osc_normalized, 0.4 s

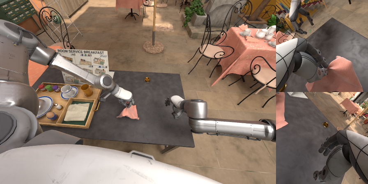R 479 -108 951, 0 0 -100, 85 52 0, 51, tips 13 17 134, 26 84 135, 7 85 135, -11 43 72. L 435 172 949, 0 0 -100, -14 99 -1, 0, tips 17 -43 133, 25 -58 135, 8 -57 134, -11 -46 61. Base. Head 14 54. Camera 126 19 1574, 56 14 -81, 25 -97 0

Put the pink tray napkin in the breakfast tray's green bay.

[0.000, 0.000, 0.000, 0.000, 0.000, 0.000, 0.01, 0.000, 0.000, 0.000, 0.000, 0.000, 0.000, 0.000, 0.000, 0.000, 0.000, 0.000, 0.000, -0.012, 0.017, 0.179, 0.000, 0.000, 0.000, 1.00, 0.000, -0.006, -0.002, 0.000, 0.000, 0.000, 0.000, 0.000, 0.000, 0.000, 0.000, 0.000, 0.000, 0.000, 0.000, 0.000, 0.000]
